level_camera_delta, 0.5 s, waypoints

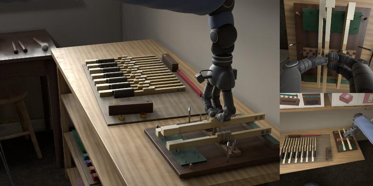R 240 611 1317, 0 100 -1, -32 0 95, 5, tips 0 -15 159, 15 12 160, -15 12 161. Base. Camera 714, 0 37 93, 100 1 0

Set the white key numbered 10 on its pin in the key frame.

R509503504498501497495t500508495i500494497m500494496 B500500500
